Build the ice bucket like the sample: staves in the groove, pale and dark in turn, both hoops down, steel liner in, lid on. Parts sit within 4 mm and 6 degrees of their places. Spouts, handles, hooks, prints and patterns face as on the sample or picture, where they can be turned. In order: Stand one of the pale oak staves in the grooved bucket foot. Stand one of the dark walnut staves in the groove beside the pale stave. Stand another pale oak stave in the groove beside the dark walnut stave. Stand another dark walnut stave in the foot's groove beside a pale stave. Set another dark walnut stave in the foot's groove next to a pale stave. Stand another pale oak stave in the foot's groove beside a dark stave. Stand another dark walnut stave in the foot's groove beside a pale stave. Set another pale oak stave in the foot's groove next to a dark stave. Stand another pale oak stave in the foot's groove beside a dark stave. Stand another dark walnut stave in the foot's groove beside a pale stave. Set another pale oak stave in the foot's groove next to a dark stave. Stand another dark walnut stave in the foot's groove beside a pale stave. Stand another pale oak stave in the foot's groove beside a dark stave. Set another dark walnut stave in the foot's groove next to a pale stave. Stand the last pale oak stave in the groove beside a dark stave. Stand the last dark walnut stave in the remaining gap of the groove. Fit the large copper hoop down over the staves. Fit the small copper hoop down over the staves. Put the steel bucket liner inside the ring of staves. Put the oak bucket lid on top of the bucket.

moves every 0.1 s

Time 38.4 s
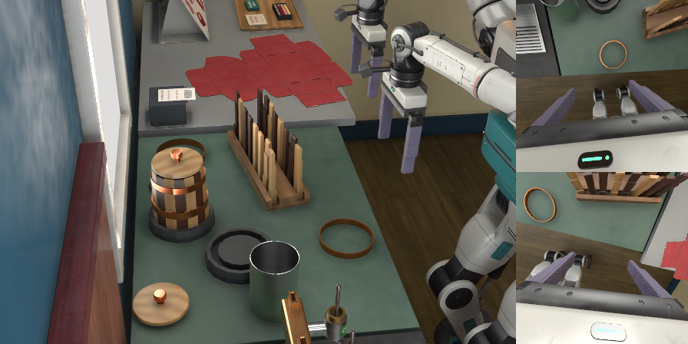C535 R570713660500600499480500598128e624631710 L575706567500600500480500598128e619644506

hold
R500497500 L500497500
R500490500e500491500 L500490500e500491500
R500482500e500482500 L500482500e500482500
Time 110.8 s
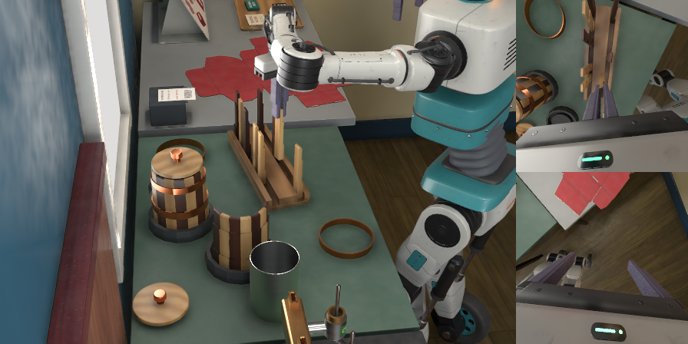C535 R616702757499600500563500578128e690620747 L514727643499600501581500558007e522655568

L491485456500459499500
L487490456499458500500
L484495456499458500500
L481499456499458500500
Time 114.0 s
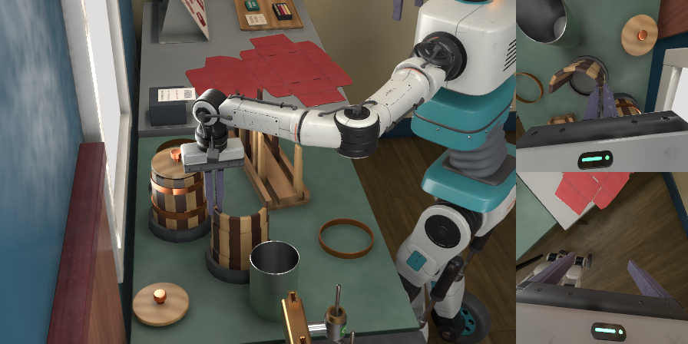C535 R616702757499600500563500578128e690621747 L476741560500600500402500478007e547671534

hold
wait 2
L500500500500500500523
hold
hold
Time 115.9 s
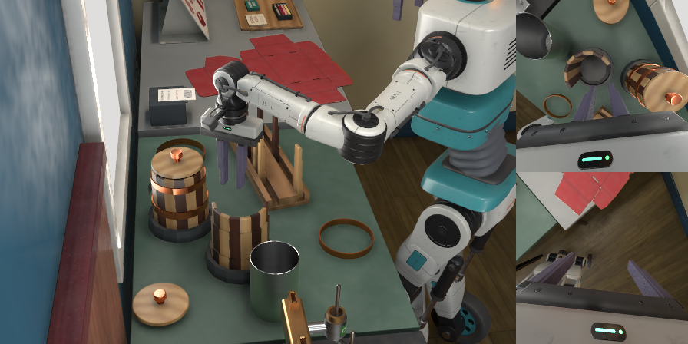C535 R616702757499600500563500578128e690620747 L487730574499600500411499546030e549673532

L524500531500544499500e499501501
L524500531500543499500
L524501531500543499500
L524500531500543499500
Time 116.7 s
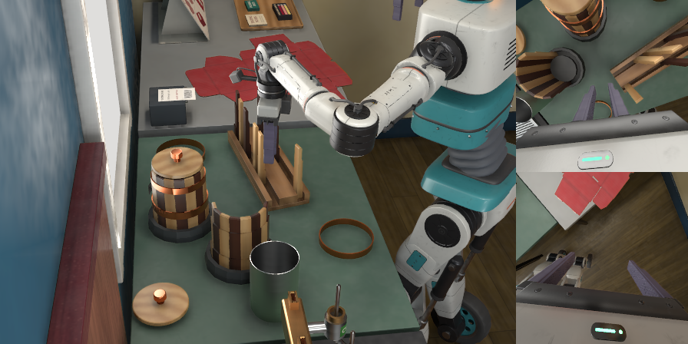C535 R616702757499600500563500578128e690620747 L509730601499600500524500597030e545670535

L524500531500544499500
L524500531500543500500
L524501530500542500500
L522504528500540499500
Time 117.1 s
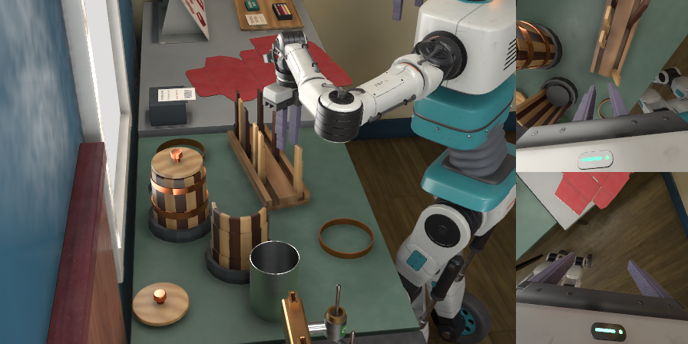C535 R616702757499600500563500578128e690620747 L520731615499600500579501561030e538666542

L519510524500534499500e486490517
L511518515501521500500
L504523506501509500500
L502522501
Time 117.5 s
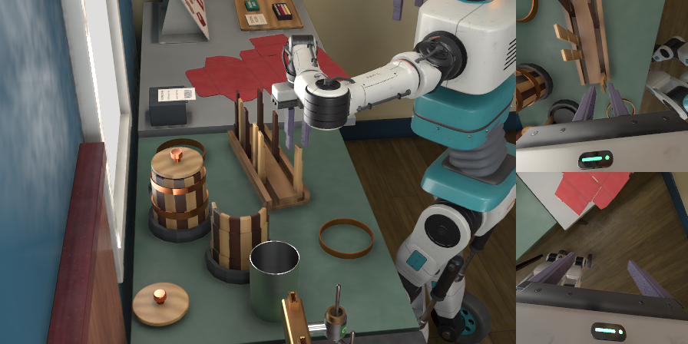C535 R616702757499600500563500578128e690620747 L526738622500600500595500530030e533664547

L500516501
L500508500
hold
L500500500
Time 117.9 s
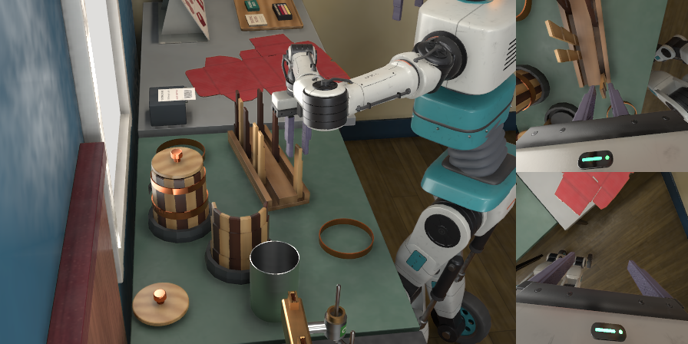C535 R616702757499600500563500578128e690620747 L526742622500600500595500530030e533665548

hold
L499500500500500500470
hold
hold
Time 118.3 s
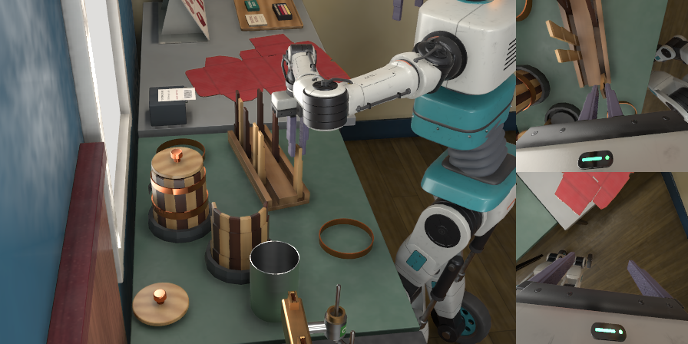C535 R616702757499600500563500578128e690620747 L526742622500600500595500530008e533665548

hold
L500500500
hold
L500499500
L500494500
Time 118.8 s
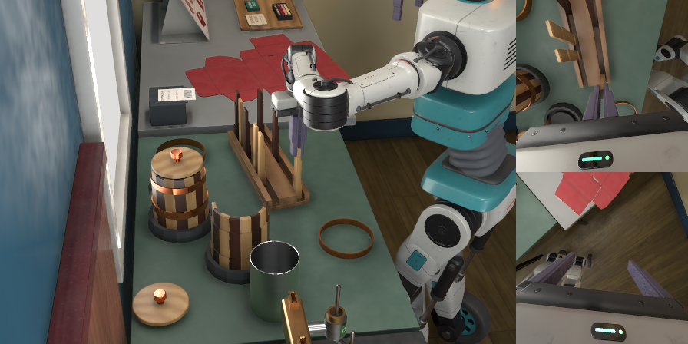C535 R616702757499600500563500578128e690620747 L526742622500600500595500530007e533665548

L500488500
L499479498
L498474494
L493480478500501501500
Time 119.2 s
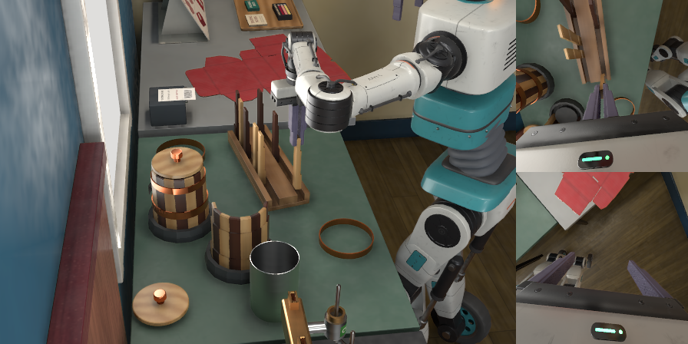C535 R616702757499600500563500578128e690620747 L525733620500600500596500530007e534664546

L488488460500502500500
L484494449500502500500
L483498445499503500500e538523473
L483499444498503500500e536523478
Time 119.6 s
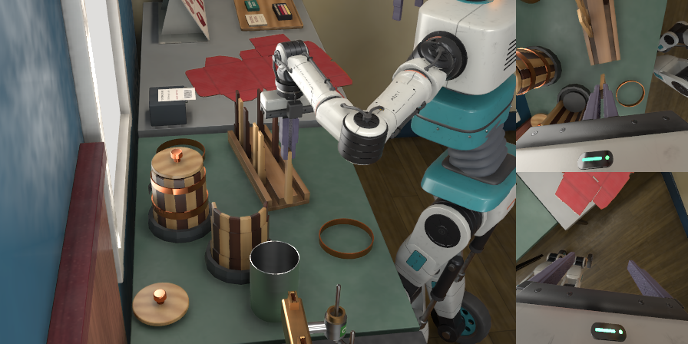C535 R616702757499600500563501578128e690621747 L518730597500600501597500526007e550673532

L482499445499502500500e534520483
L484500449499502500500e529515487
L486502454499502500500e523505490
L488503463499502501500e517500493
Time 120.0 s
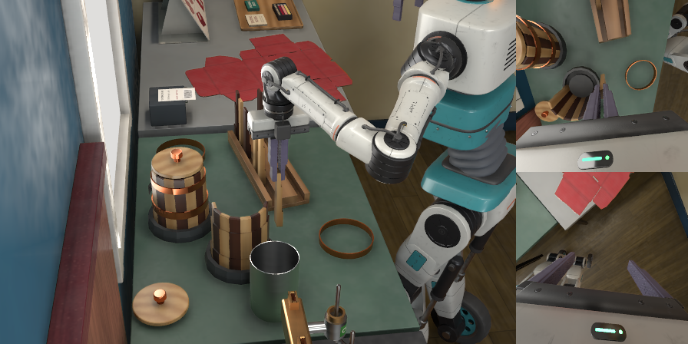C535 R616702757499600500563500578128e690621747 L511730576501600501597499523007e563680526

L490504472499502501500
L493504480
L496502486
L498501493
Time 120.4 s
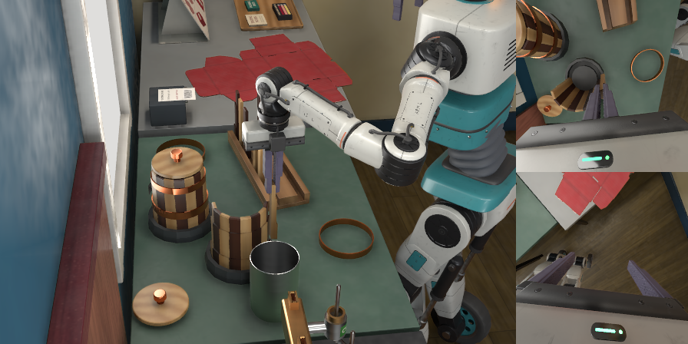C535 R616702757499600500563500578128e690621747 L508732568500600501598500522007e567680524

L499501498499500500500
hold
L500500500
L500500500
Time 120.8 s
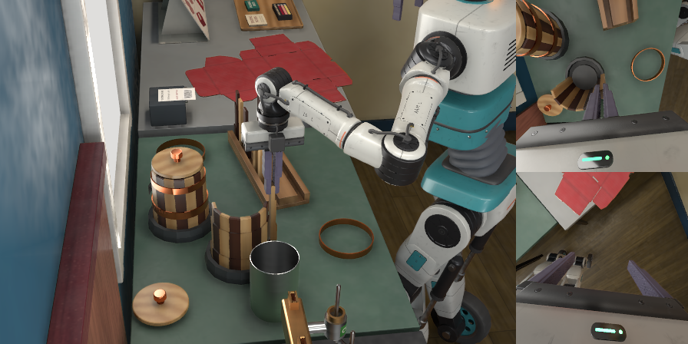C535 R616702757499600500563500578128e690621747 L508732568500600500598500521007e567680524

L496503499
L492507498
L491509498
L492509498
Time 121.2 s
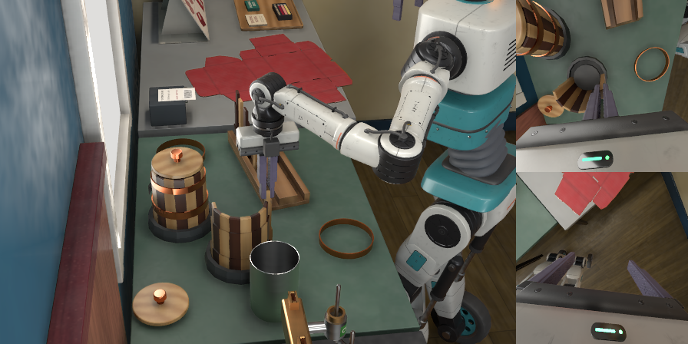C535 R616702757499600500563500578128e690621747 L505735567500600500598500521007e566679524

L495508499
L498508500
L500509500
L500511500
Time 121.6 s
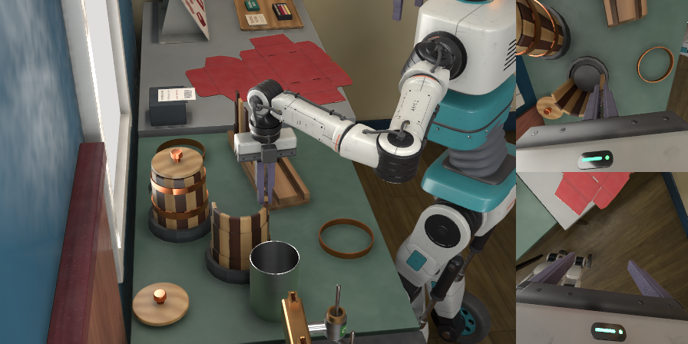C535 R616702757499600500563500578128e690621747 L504739567500600500598500521007e565679524

L500510500
L499507500
hold
L500501500
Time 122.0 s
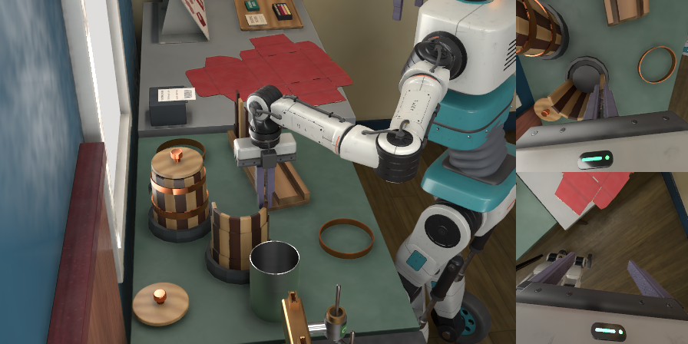C535 R616702757499600500563500578128e690621747 L504742567500600500598500521007e565678524

L500500500500500501500
hold
L499500500500500500523
hold
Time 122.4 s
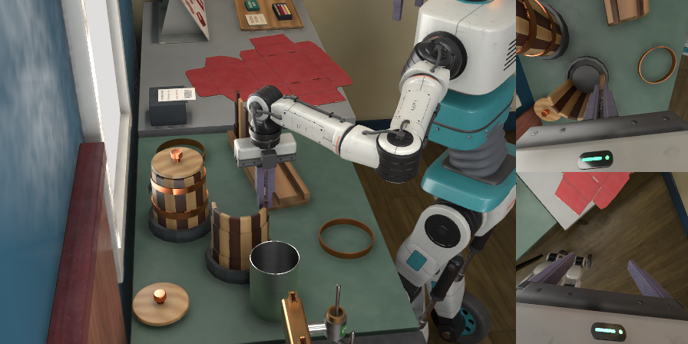C535 R616702757499600500563500578128e690621747 L504742567500600500598500521008e566678524

hold
hold
L500499500
L500494500
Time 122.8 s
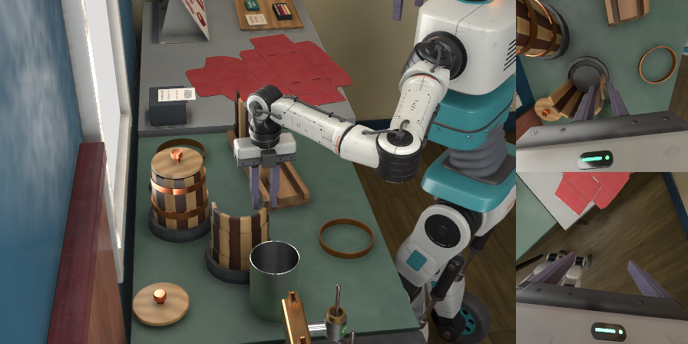C535 R616702757499600500563500578128e690621747 L504741567500600500598500521030e566678524

L501487501
L501477507
L501471516
L503480535500499500500
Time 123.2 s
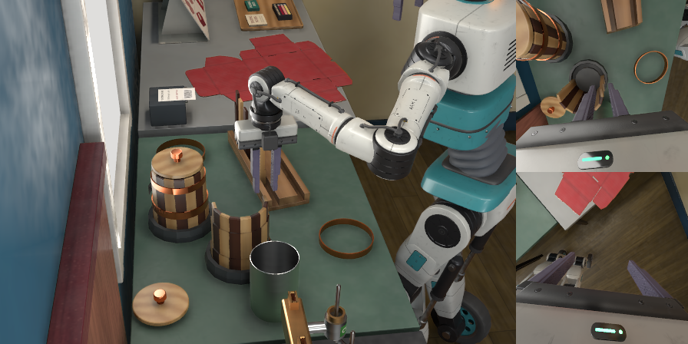C535 R616702757499600500563500578128e690621747 L504731572499600500598501522030e563677525

L504492551
L505499558500498500500
L505501560
L505501560501499499500
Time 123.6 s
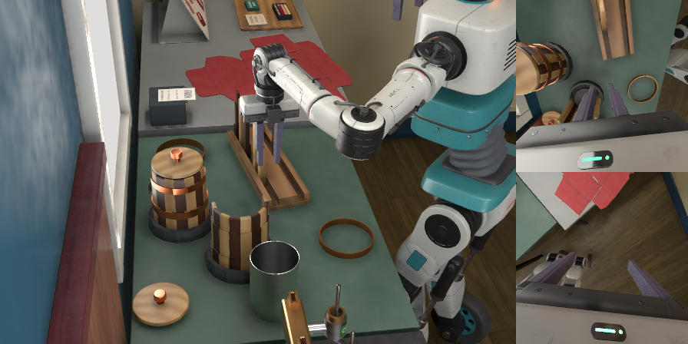C535 R616702757499600500563500578128e690621747 L507731598499600499597501524030e548671533

L505500560501498499500
L504500559e463483537
L504499560501499500500e464481542
L504499559501498500500e467483546
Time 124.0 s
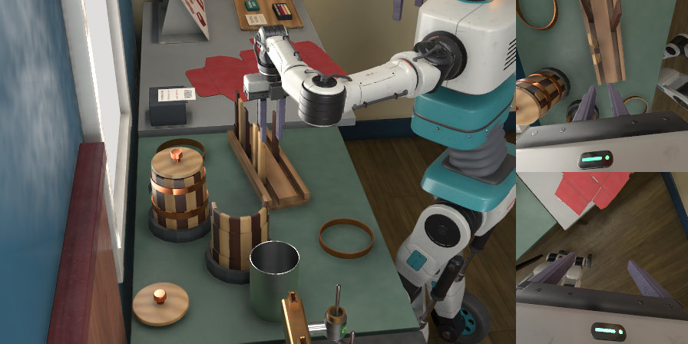C535 R616702757499600500563500578128e690620747 L509730624500600499597500526030e531663550

L505500559e471485549
L505500559501499500500
L505500559501499500500
L504504557501498500500
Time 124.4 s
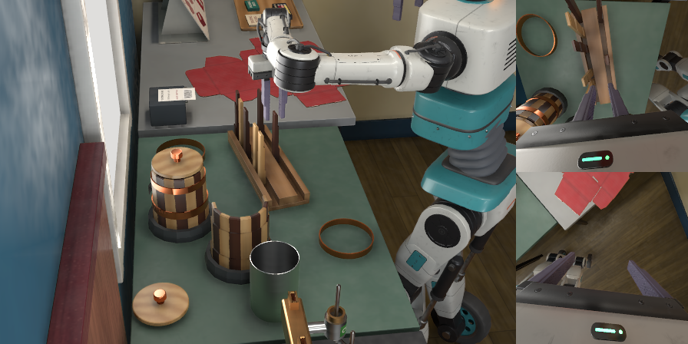C535 R616702757499600500563500578128e690620747 L512731650500600499596500528030e520658573

L504509551
L503518534e494501532
L501525517501500501500
L499523506
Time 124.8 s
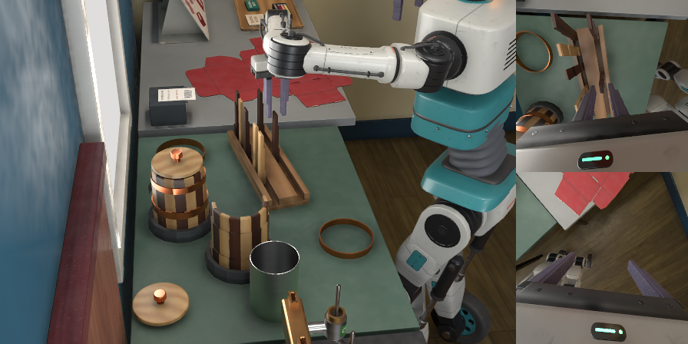C535 R616702757499600500563500578128e690620747 L513739663500600499596500530030e516658590

L499516501
L500508499
hold
hold
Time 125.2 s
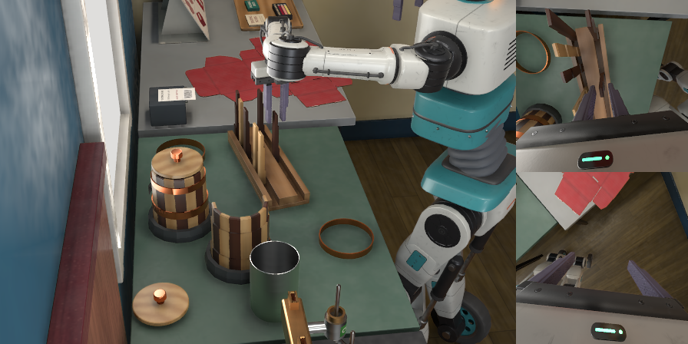C535 R616702757499600500563500578128e690620747 L513742663500600500596500530030e516660590

hold
L500500500500500500470
hold
hold
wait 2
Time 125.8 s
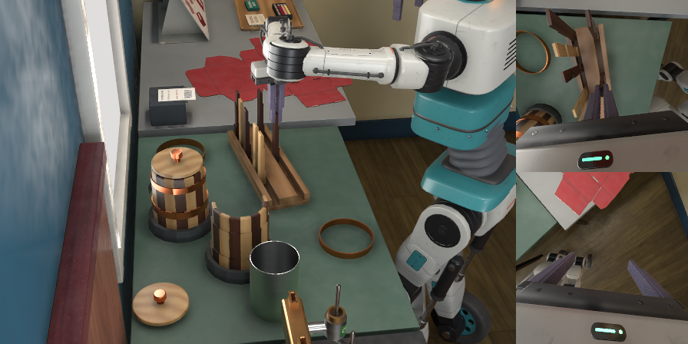C535 R616702757499600500563500578128e690620747 L513742663500600500596500530007e516660590

hold
L500499500
L500493500
L500485500
L500477499
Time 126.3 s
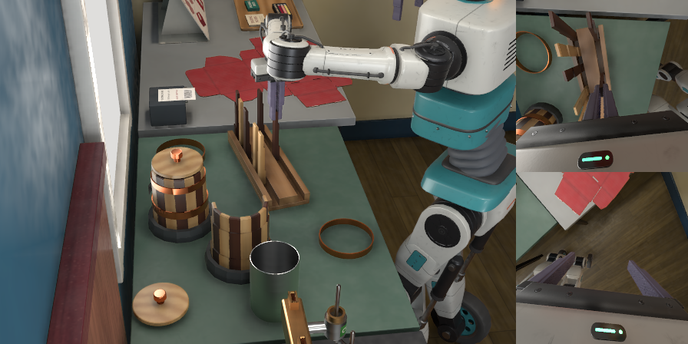C535 R616702757499600500563500578128e690620747 L513739663500600500596500530007e516659589

L499473494
L498481475
L497491454
L497497442e515504443
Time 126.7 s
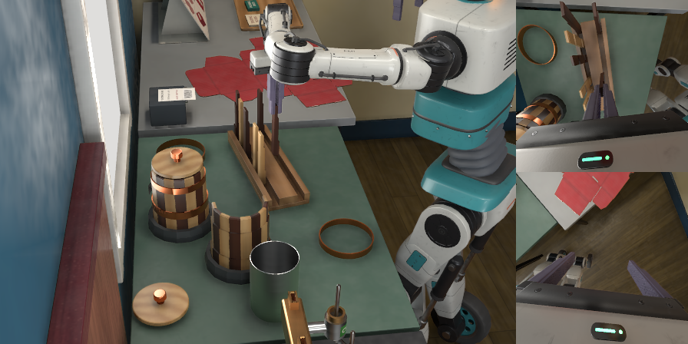C535 R616702757499600500563501578128e690621747 L512731653500600500596500530007e519658578

L497499438e521506441
L497499438499498500500
L495499438499494499500
L490500440499483499500
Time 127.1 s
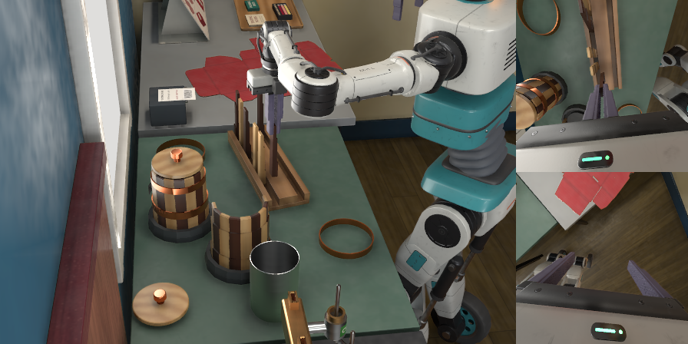C535 R616702757499600500563501578128e690621747 L510730625500600501594500533007e530663552

L485500445499471500500
L482499456499462500500
L481499465499457500500
L480500470499455500500
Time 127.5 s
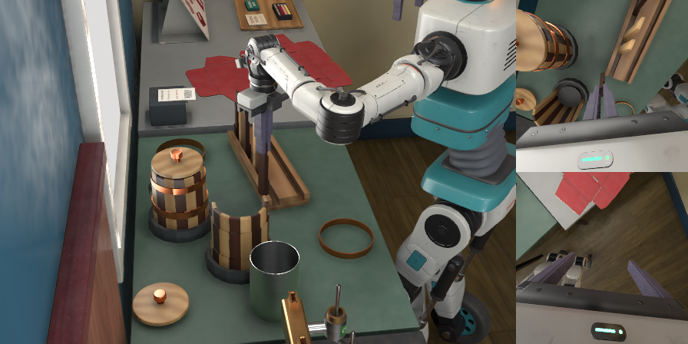C535 R616702757499600500563501578128e690621747 L503730605500600501564500577007e540668540

L480500471500455500500
L481500471500455500500
L481500471499455500500
L481499472499455500500
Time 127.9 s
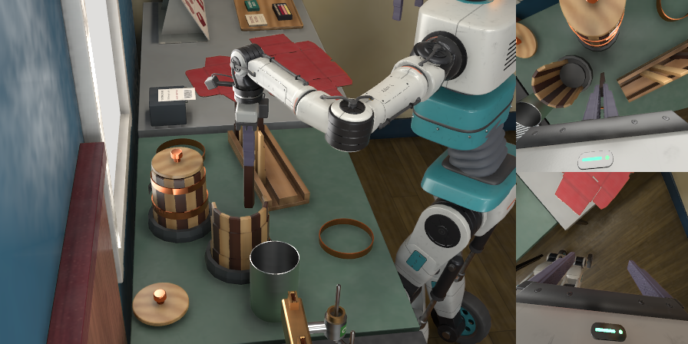C535 R616702757499600500563500578128e690621747 L494730592500600500499500600007e544669536

L481499471500455500500
L481499471500455501500
L481500472500456501500
L481501474500458500500
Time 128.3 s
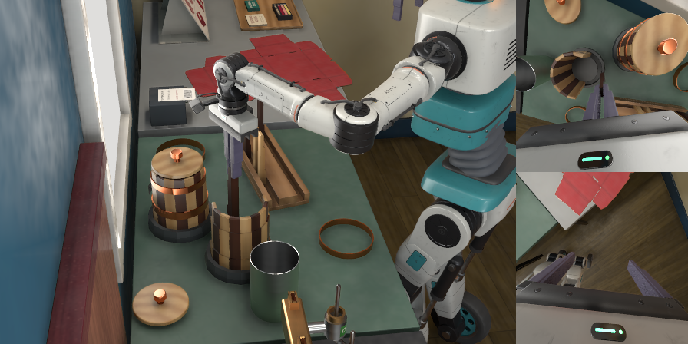C535 R616702757499600500563500578128e690621747 L485730580500600500436500577007e546670535

L482502476500461500500
L484504479499464500500
L485504482499468501500
L488503487499477501500
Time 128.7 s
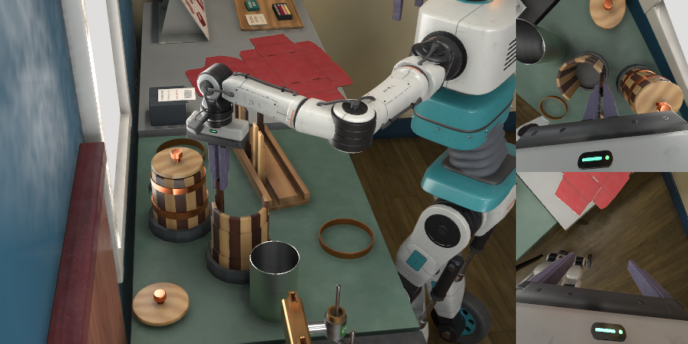C535 R616702757499600500563500578128e690621747 L478731570500600500405500531007e544669536

L493502491500486500500
L497501496500493500500
hold
hold
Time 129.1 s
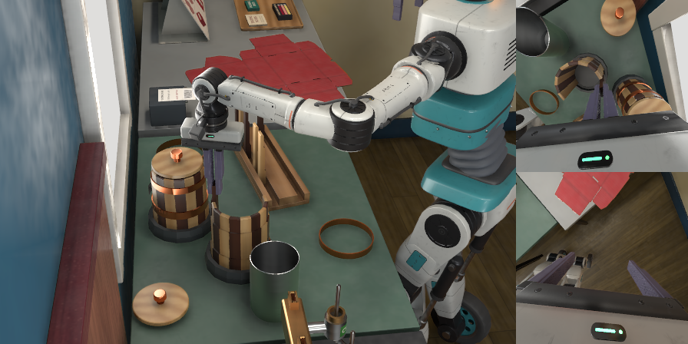C535 R616702757499600500563500578128e690621747 L476732568500600500402500517007e544669536

L499507497
L499514494
L499514495
L500510498
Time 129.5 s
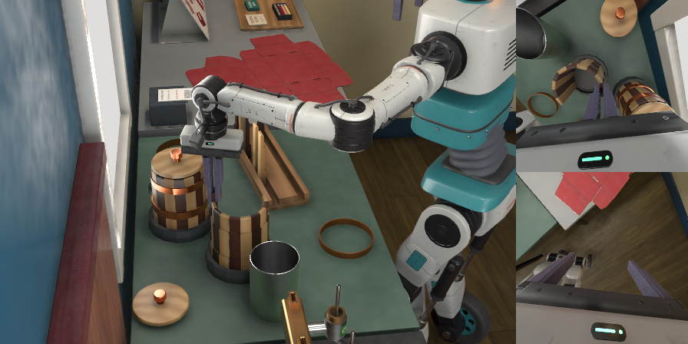C535 R616702757499600500563500578128e690621747 L476736566500600500402500518007e544669536

L500509500
L500511500
L500510500
L500507500
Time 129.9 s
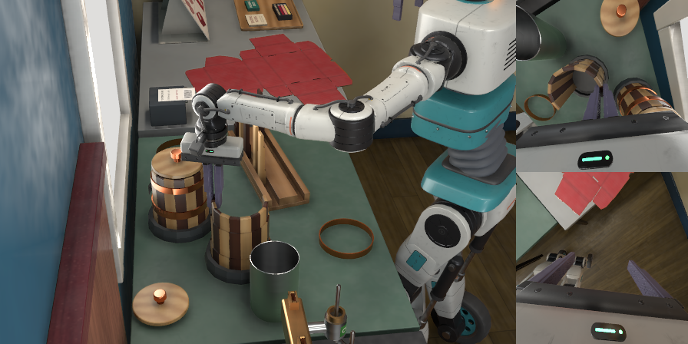C535 R616702757499600500563500578128e690621747 L476741566500600500402500518007e544669536

L500503500
L500501500
hold
hold
L500500500500499500523
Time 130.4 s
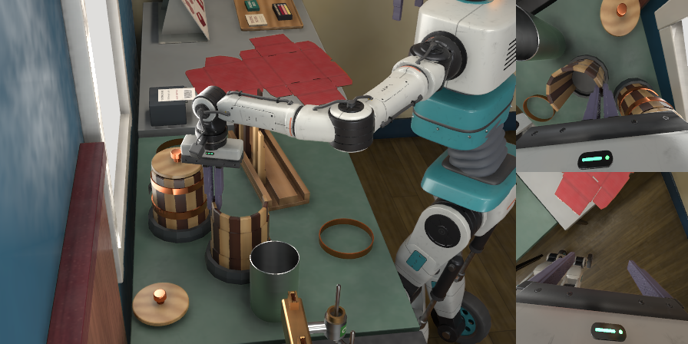C535 R616702757499600500563500578128e690621747 L476742566500600500402500518007e544669536

hold
L500500500500500500500
hold
L500499500
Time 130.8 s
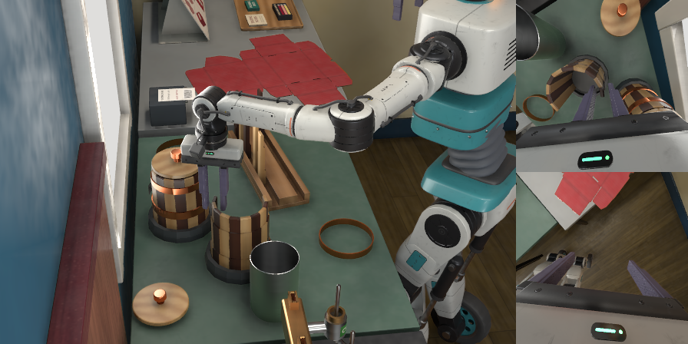C535 R616702757499600500563500578128e690621747 L476742566500600500401500517030e544669536

L500494500
L500487501500501500500
L502477504500504500500
L503471509500510500500
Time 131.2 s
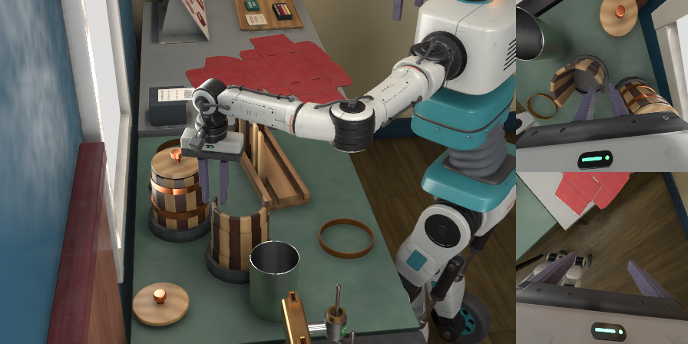C535 R616702757499600500563500578128e690621747 L476736567500600500402500520030e544669536

L508480521500523500500
L512492533500535500500
L514498538500540500500
L514500539500542500500
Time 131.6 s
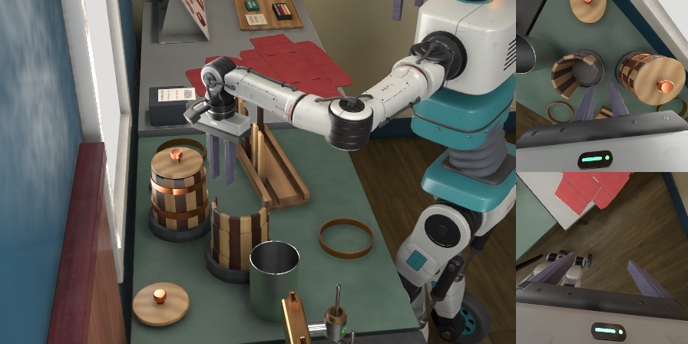C535 R616702757499600500563500578128e690621747 L481730579500600500422500562030e543668537

L514501539500542500500
L514500539500542499500
L514500539500542499500
L515500539500542500500
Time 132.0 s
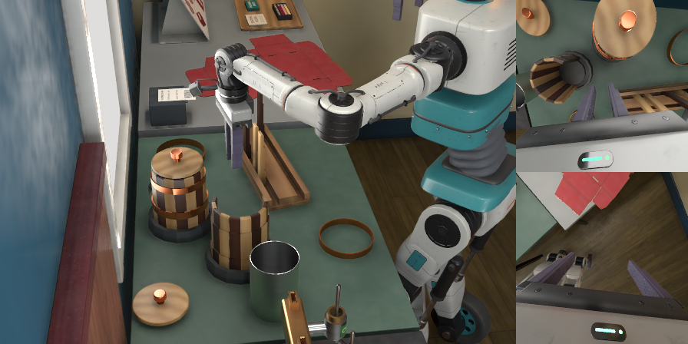C535 R616702757499600500563500578128e690621747 L487730596500600500475500597030e538668542

L514500539501541500500
Re500500500 L514500539501541500500e485494517
L514500539500542500500
L514499539500542500500
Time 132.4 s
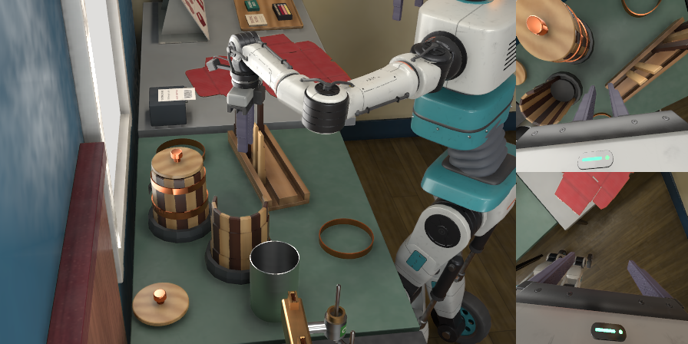C535 R616702757499600500563500578128e690620747 L494730614499600500539500592030e532666549

L515501539500542499500
L514501538500541500500
L513504536500539500500
L512509533500536500500
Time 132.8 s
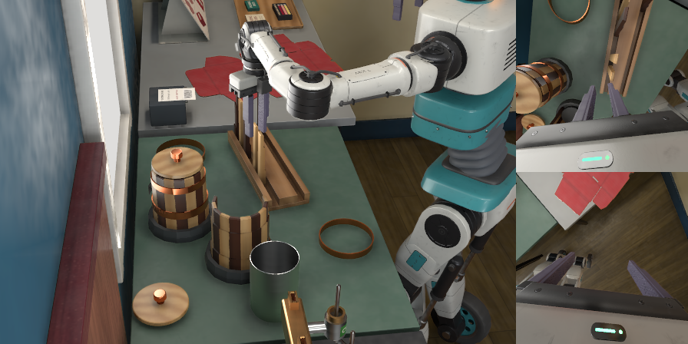C535 R616702757499600500563500578128e690620747 L500731630500600500586500552030e525665560

L508518522501524500500e492499517
L504525511501512500500e496503508
L501522503
L500516501
